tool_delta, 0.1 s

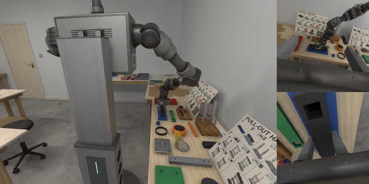R 217 536 1045, 3 97 26, -99 0 12, 40. L -216 165 1132, 98 16 -13, -13 0 -99, 110. Base. Camera 1353, -1 33 95, 100 2 0

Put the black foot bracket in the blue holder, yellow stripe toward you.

R501502501500500500490 L500500500 B500500500
